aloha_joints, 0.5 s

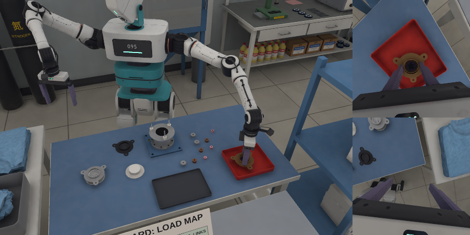R joints -27 130 23 115 -61 68 -144, 395 -321 226, 0 0 -100, 0 -100 0, 128. L joints 83 61 -107 46 104 -71 -111, 481 607 35, 0 0 -100, 100 -6 0, 57. Torso joints 388. Base. Camera 1463 395 1068, -77 -10 -63, -13 99 0
[1.447, 1.065, -1.870, 0.794, 1.821, -1.241, -1.939, 0.44, -0.463, 2.262, 0.402, 2.009, -1.056, 1.191, -2.505, 1.00, 0.388, 0.000, 0.000, 0.000]

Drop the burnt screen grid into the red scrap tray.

[1.402, 1.044, -1.858, 0.762, 1.834, -1.212, -1.953, 0.37, -0.463, 2.262, 0.401, 2.009, -1.057, 1.191, -2.505, 1.00, 0.388, 0.000, 0.000, 0.000]
